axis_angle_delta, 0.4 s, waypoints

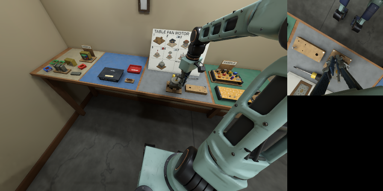R 491 13 79, -1 -1 -100, -71 70 0, 8. Base. Camera -6 152 522, 61 14 -78, 22 -98 0

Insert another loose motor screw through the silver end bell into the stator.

position: 0.0 0.1 -0.1; rotation: 0.86 0.29 0.42 0.1; gripper: 1.9
base: 0.0 0.0 0.0
